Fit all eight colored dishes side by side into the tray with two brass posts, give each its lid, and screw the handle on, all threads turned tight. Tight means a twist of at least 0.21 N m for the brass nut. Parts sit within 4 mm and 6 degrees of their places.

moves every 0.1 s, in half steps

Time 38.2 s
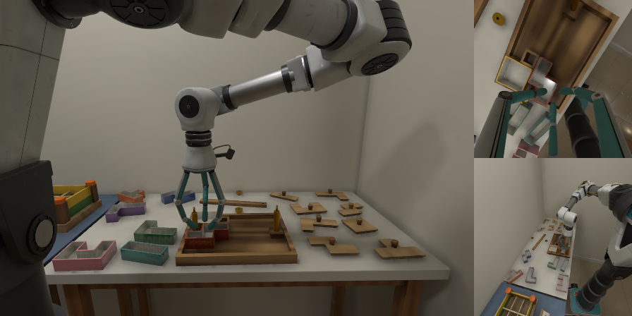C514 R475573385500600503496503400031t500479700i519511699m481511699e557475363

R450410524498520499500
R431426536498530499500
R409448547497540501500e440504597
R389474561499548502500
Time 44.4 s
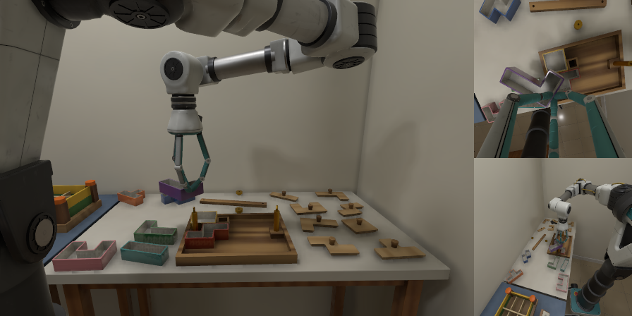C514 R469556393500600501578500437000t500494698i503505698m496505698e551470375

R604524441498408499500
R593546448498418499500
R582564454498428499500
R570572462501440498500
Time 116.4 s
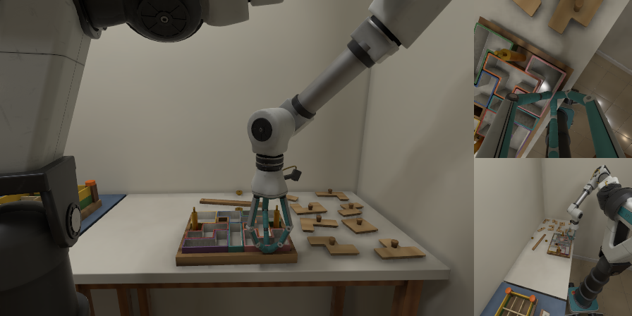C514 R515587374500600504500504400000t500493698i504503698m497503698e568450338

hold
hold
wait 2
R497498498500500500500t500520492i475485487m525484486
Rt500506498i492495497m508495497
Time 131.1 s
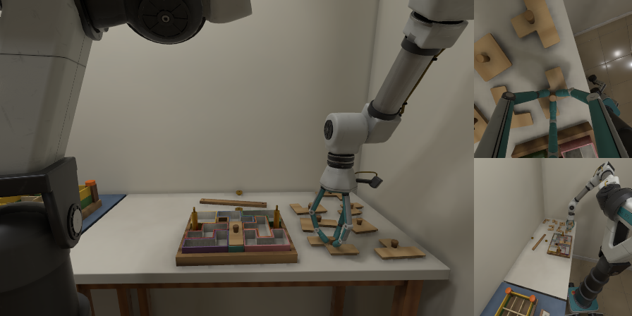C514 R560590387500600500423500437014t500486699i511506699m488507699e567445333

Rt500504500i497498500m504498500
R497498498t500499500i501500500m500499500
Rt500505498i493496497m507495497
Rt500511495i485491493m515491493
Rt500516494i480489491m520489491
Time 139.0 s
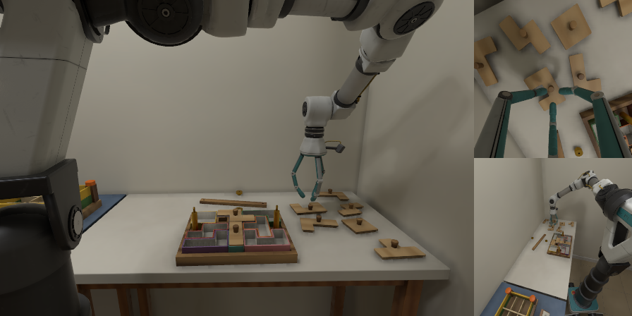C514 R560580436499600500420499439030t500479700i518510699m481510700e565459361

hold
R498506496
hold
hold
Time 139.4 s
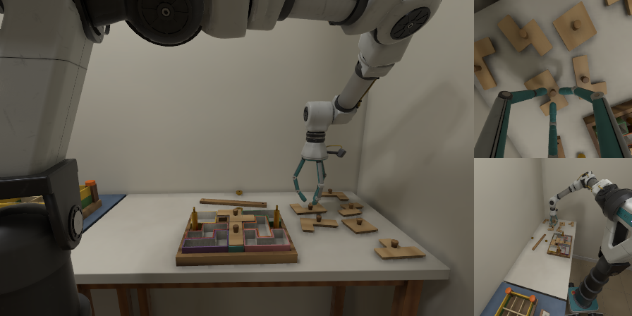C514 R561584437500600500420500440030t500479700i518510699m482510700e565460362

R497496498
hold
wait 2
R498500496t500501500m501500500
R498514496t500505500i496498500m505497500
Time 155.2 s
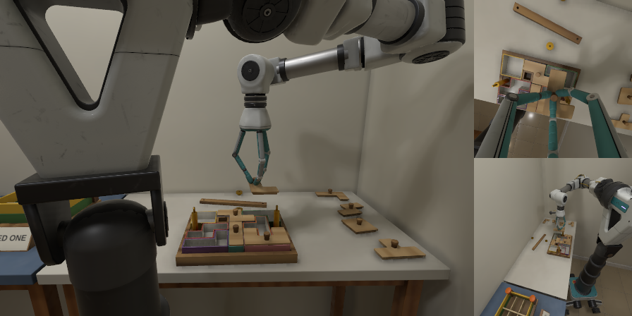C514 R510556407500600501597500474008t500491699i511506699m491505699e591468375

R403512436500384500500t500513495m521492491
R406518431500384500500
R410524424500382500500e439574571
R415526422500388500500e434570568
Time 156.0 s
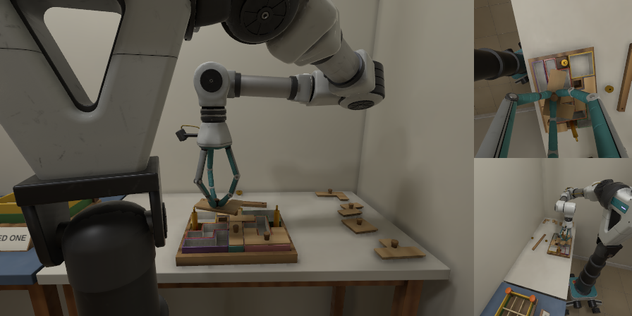C514 R484563387499600501562500579008t500491699i511506699m491505699e572492397

R486512480498480499500
R485512482500480500500i478490490m521493491
R483512481500480500500e490496513
R481512480500478500500e482470531
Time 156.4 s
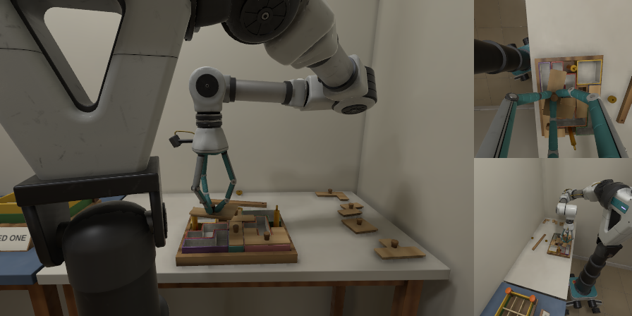C514 R482566384499600500551500586008t500491698i511507699m492505699e569495400

R481512480500478500500e471436551
R481526478500474500500e469448547
R480548470500470500500e465484533
R483558472500474500500e477518512
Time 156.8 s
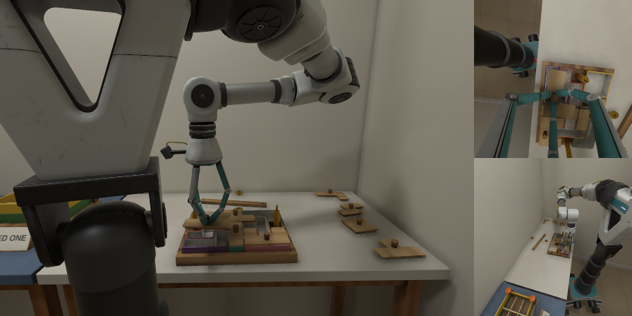C514 R478572380500600500536500593008t500491698i511507699m492506699e561488409

R489550482
R495532493
hold
R499502497500500500500
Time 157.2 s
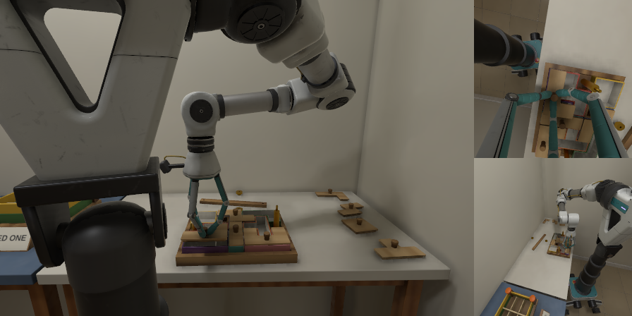C514 R477578379499600501532500595008t500491698i511507699m492506699e559492410

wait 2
R498498499
R499500497501500498500
R501504494t501512496i477490490
R501508494
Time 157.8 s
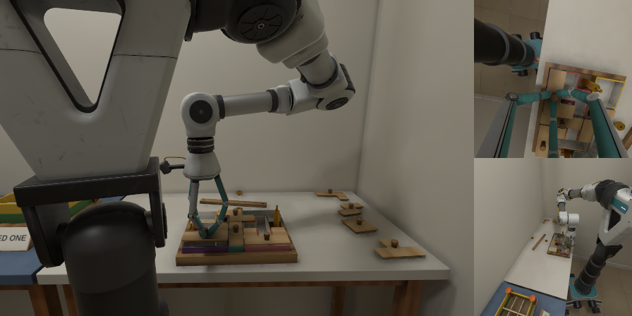C514 R478579378500600501532499595008t500491699i511507699m492506699e559492410

R499510493
R497512496
R497512496
R499512497
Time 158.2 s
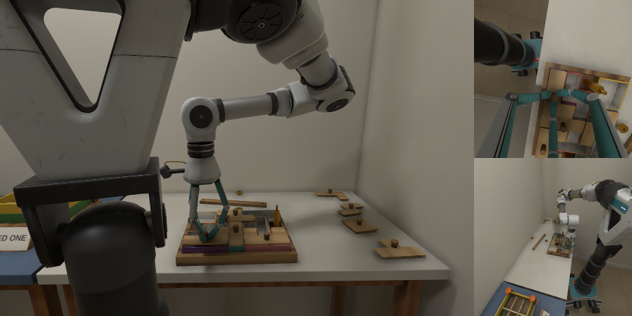C514 R478581378500600501532499595008t500492699i511507699m492506699e559493409

R499510497
hold
hold
R499498497
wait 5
R497498498t500506498i488495496m511496496
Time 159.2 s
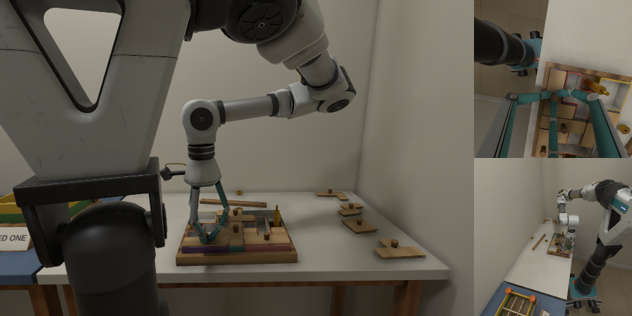C514 R478582378500600501532499595008t500491699i511507699m492506699e559494409

Rt500500499i500500501m500500501
Rt500499500i501500500m499500500
Rt500499500i501501500m499501500
Rt500499500i502501500m498501500
Rt500498500i502501500m498502500
Rt500491500i508505500m492505500
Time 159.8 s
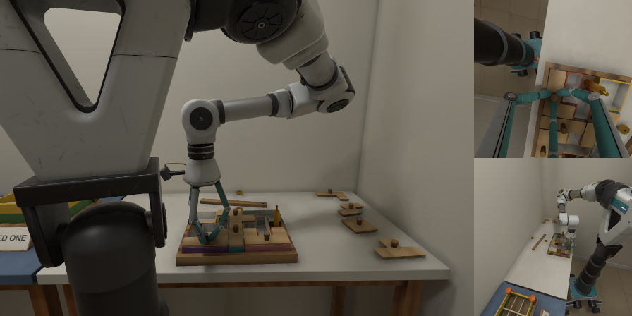C514 R478582378500600501532499595013t500488699i513508699m489507699e559494409

Rt500491500i509505500m490505500
Ri509505500m491504500
Rm494502500
R499488497m497501501
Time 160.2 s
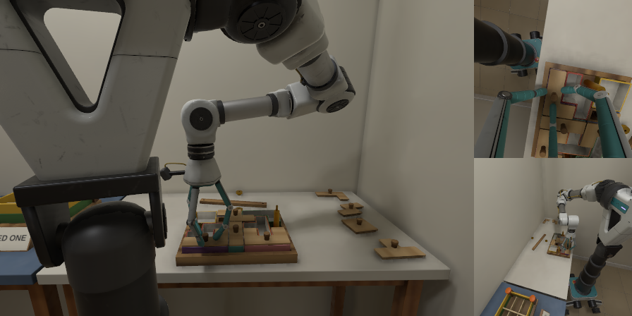C514 R478582378500600501532499595035t500479699i523513699m479512699e559494409

R499468497i501501501m501500501
R513448510i497499500m503499500
R538436535i495497501m503498500
R568438559501504498500i495497500m502499500
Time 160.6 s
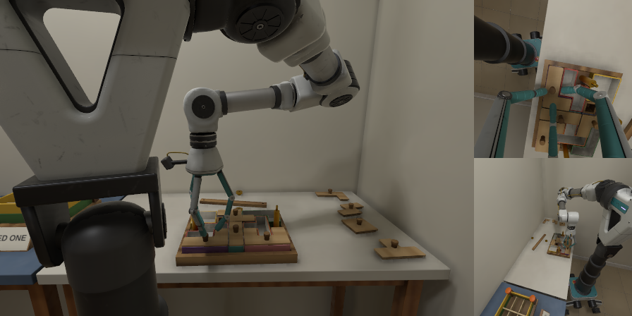C514 R480574381500600501532499595033t500479699i522513700m480511700e563489407

R591448574500506500500
R606458581500506500500
R615464581500506500500t500499501
R620468577500506500500
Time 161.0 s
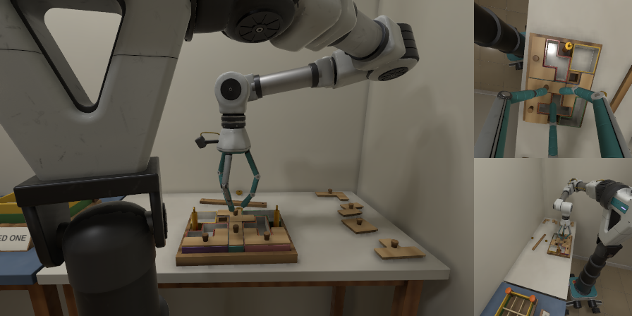C514 R499566395500600500535500594031t500479699i519511700m481511700e584474387

R622472569500508500500
R626476562501508498500
R630482555501506498500
R634494548503506499500e530466390
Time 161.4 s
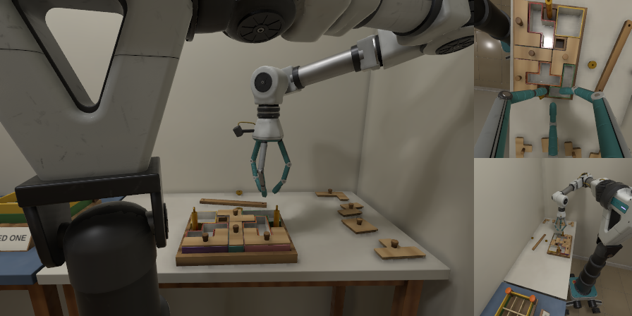C514 R522562407500600500540500592031t500478700i519511700m481511700e595464364

R637510538501506498500e524470401
R637524529501508498500e517480413
R638530520
R640534512500506500500
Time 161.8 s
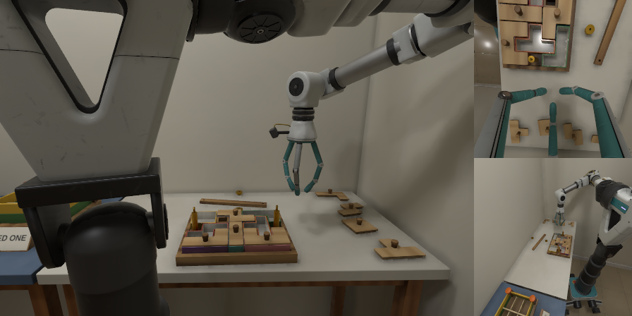C514 R547566414500600500543500590031t500478700i519511700m481511700e598460349

R639534505500506500500
R639536498501508498500
R636538492501506498500e502492464
R628542485501506498500e502500469
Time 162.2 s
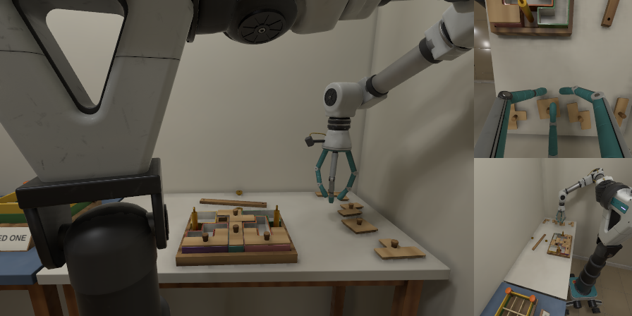C514 R573573414500600500547500588031t500478700i519511700m481511700e599456340

R616546483503506499500e501506482
R589546484e500508496
R552542490
R518532496
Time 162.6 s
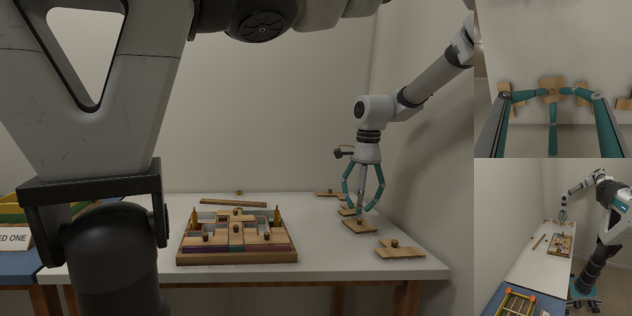C514 R590581412500600500549500587031t500478700i519511700m481511700e599457338

hold
hold
hold
hold
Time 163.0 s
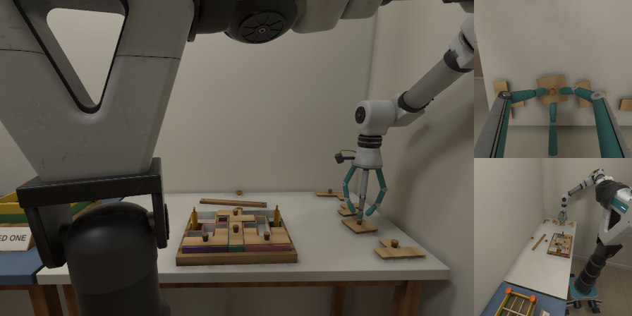C514 R591584412500600501549499587031t500478700i519511700m481511700e599458339

hold
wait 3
R497516498t500506500i496497500m505497500
R497532498
R497538498t500506500i496497500m505497500
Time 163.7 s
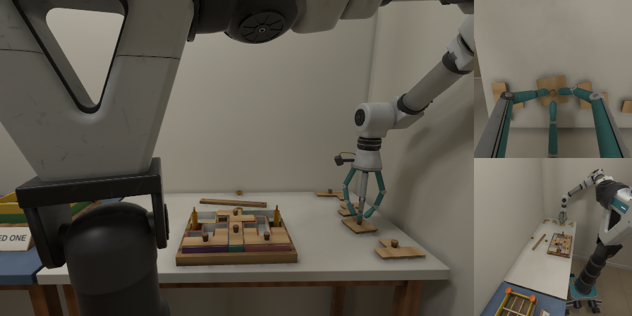C514 R590585412500600501549499587024t500482700i517509700m484509700e599458340

R497528501t500506500i495498500m505497500
R497516498t500506500i495498500m505497500
R497504498t500506500i495498500m505497500
Rt500504498i497498498m504498498
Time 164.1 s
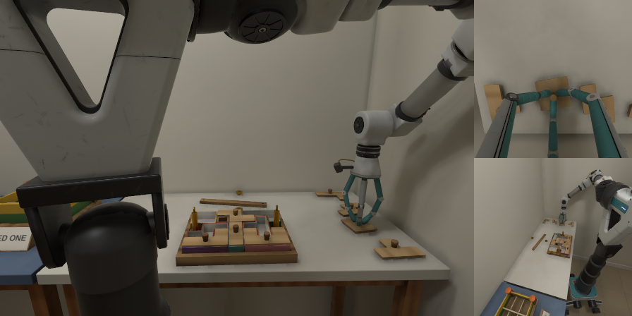C514 R590590412500600501549499587012t500489700i512507700m489507700e599459343

Rt500509496i489493495m512493495
Rt500514494i481489491m519489491
Rt500516494i479488491m521488490
hold
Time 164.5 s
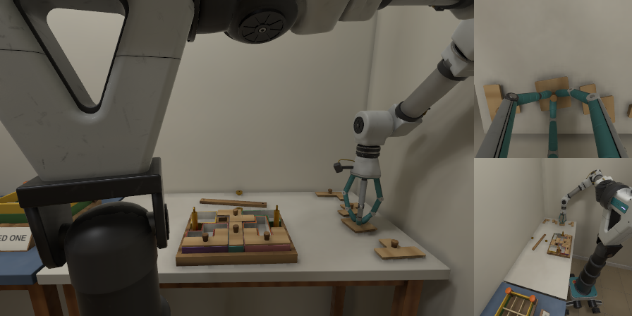C514 R590590412500600501549499587009t500491699i510506699m491506699e599459343

R497494498
R494478499
R487458499
R458440497500502500500e500492479
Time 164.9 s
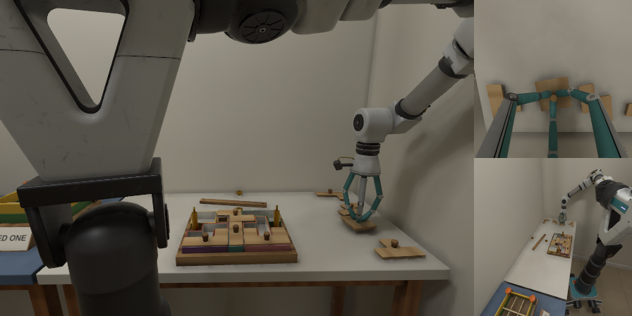C514 R590587412500600501549499587008t500491699i510506699m491506699e599458341

R429430496498504499500e500494479
R402428500
R392430501500504500500
R385436500499504502500
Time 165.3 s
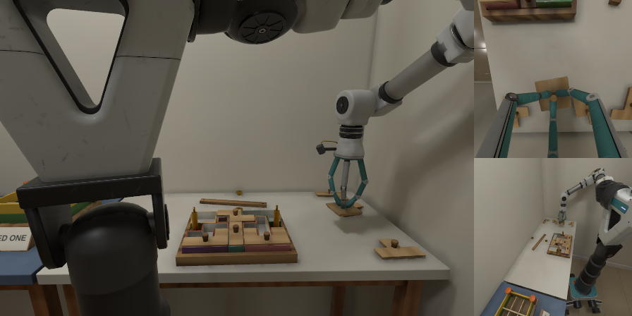C514 R577577412501600501551499586008t500491699i510506699m491506699e599456338

R384438499499504502500
R382440498499504502500e500510525
R382442498500504500500e498514536
R381444499500506500500e498520545
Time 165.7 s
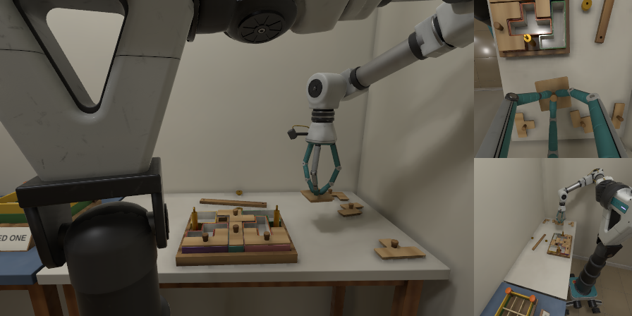C514 R554565412500600501554499584008t500491699i510506699m491506699e599457342

R379446498
R376456499499504502500
R372468499499504502500
R368492499500506500500
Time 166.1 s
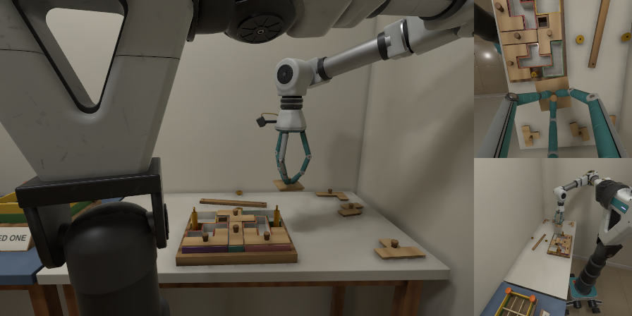C514 R532557412500600501556499583008t500491699i510506699m491506699e597461356

R365512499500506500500
R365526499500506500500t500514494i479490491m520490491
R366530498
R369532497499504502500e427542626
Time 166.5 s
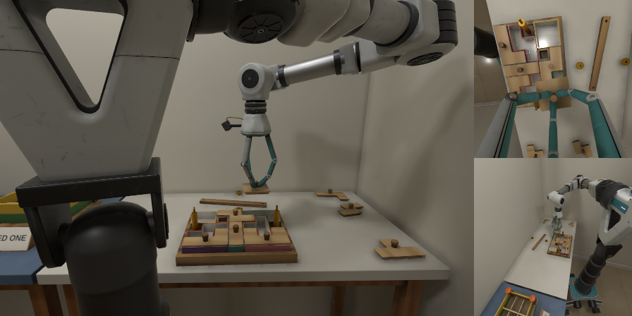C514 R508560412501600500559499581008t500491698i510506699m491506699e588470381

R369534497499506502500e416544620
R372536499e410546610
R376542496502504501500e403548599
R387548496502504501500e409550580
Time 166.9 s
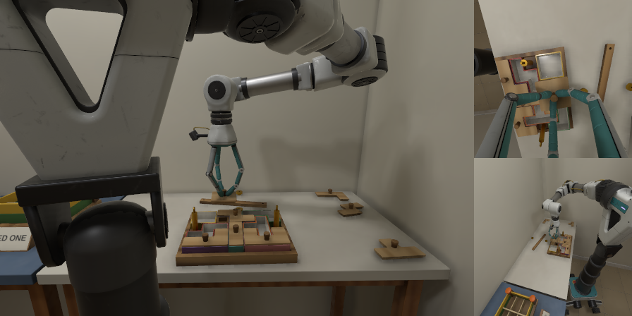C514 R488566412500600500561500579008t500491698i510506699m491506699e571479403

R406552495502504501500e418546559
R440550496
R470540497
R492522498
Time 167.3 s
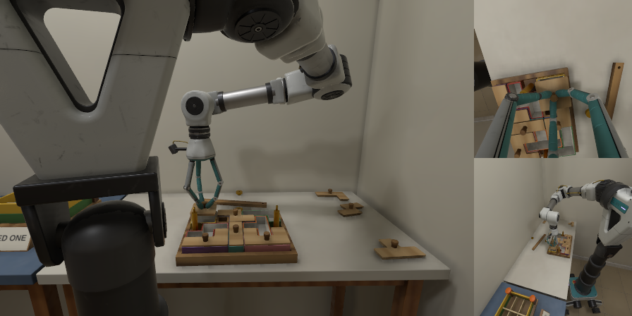C514 R472577412500600500562500578008t500491698i510506699m491506699e558486412

R499508497
hold
Rt500513495m521490491
hold
hold
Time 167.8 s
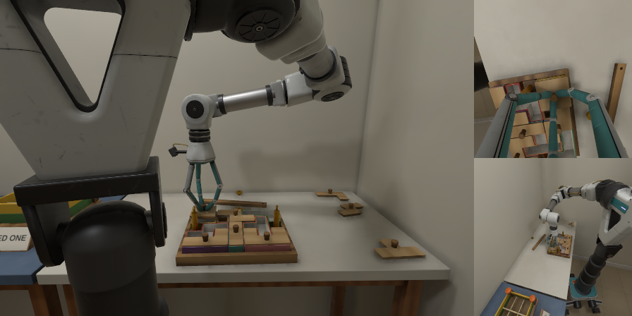C514 R472578412500600500562500578008t500491698i510506699m491506699e558487412

hold
hold
R500498496
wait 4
R496500495502502497500t500513496i478490491m522491491
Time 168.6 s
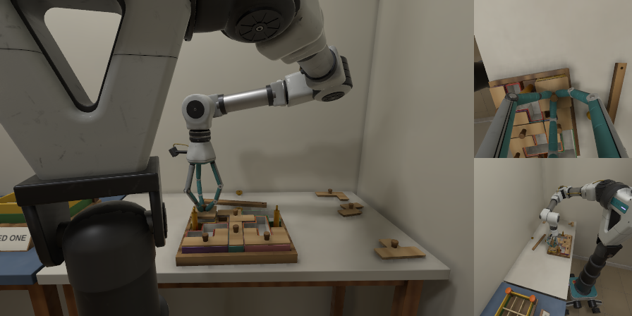C514 R472578412500600500562500578008t500491698i510506699m491506699e559487412

R497504494
R497508494500502496500
R497512496
R497512496501500498500
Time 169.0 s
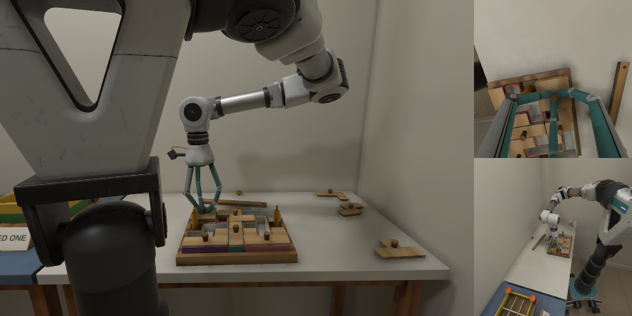C514 R472580411502600501563498577008t500492699i510506699m491506699e557488413

R499512497
R499510497
R499508497
hold
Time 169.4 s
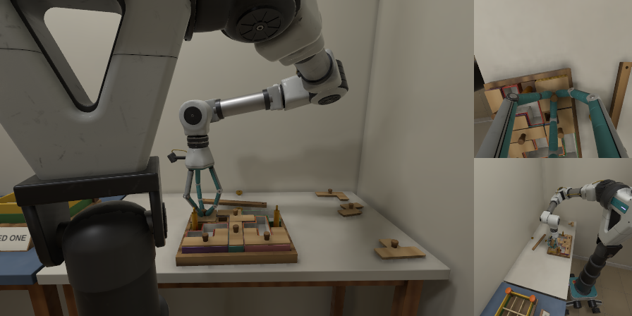C514 R472582411502600501563498578008t500492699i510507699m491506699e556489413

hold
R499498497
hold
hold
Ri477491490
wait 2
Rt500508497i485494494m515494494
Rt500502499i496498499m504498499
Rt500499500i501500500m499500500
Rt500499500i501501500m499501500
Rt500498500i501501500m498501500
Rt500498500i502501500m498501500
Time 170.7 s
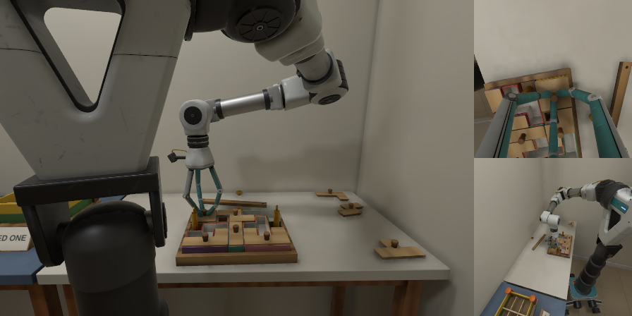C514 R472582411502600501563498578013t500489699i512508699m489508699e556489413

Rt500491500i506503500m494503500
Rt500488500i509505500m491504500
Rt500488500m493503500
Rt500492501i503501501m498501501
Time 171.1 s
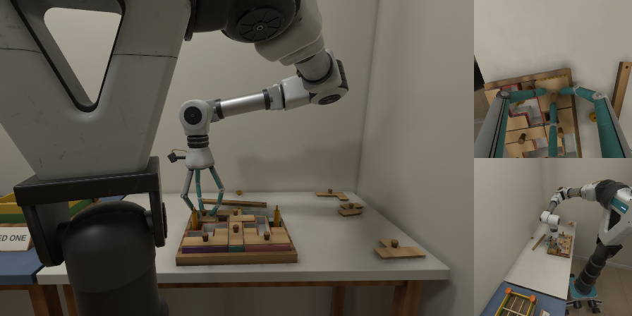C514 R472582411502600501563498578033t500478699i520512699m481511699e556489413

R497492498
R497474498t500505499i493495498m508495498
R504454500500506500500t500514496i485491494m515491494
R525436512500522500500t500518495i480489493m519489492
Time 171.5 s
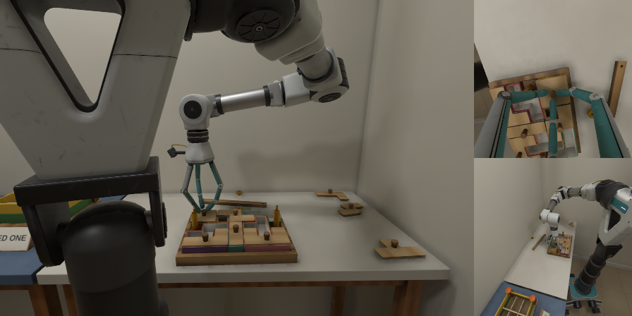C514 R473577412502600501565498576009t500486696i509505695m492504695e557487413

R552436525502544501500t500496502i506504503m492504502
R585450541502572501500m486508505
R610470553503594502500
R626486562503606502500
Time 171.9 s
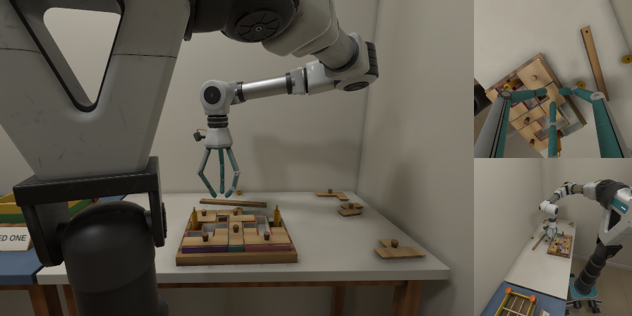C514 R488569420502600502592498539029t500479699i518511700m482510699e570481403

R629492564503610502500i501500500
R628496563503610502500
R628498563503610502500
R627500565503610502500
